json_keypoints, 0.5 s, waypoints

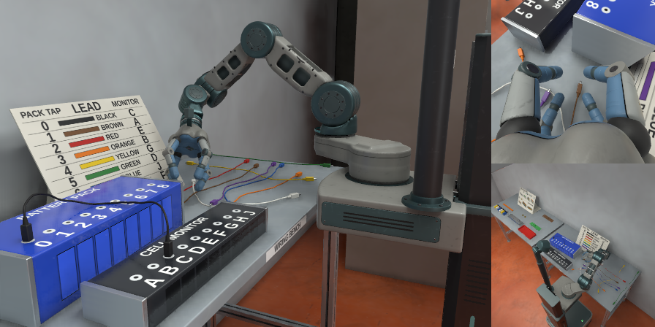R 496 170 74, -34 65 -68, 88 -4 -48, 58, tips 0 -38 158, 38 0 158, 0 39 157, -39 0 157. Base. Camera -119 1043 360, 45 -87 -23, -89 -46 -1
{"arm": {"points": [536.5, 91.9, 156.2, 461.2, 171.1, 93.0, 530.0, 168.0, 55.7], "thumb": [0.0, -38.4, 157.8], "index": [38.4, 0.0, 157.7], "middle": [0.0, 39.0, 157.3], "ring": [-39.0, 0.0, 157.3]}, "base": [0.0, 0.0, 0.000]}

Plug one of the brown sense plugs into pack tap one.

{"arm": {"points": [544.2, 98.3, 130.1, 479.4, 191.5, 75.0, 543.0, 177.0, 31.5], "index": [38.5, 0.0, 157.7], "middle": [0.0, 38.7, 157.3], "ring": [-38.7, 0.0, 157.3]}, "base": [0.3, 0.0, 0.000]}
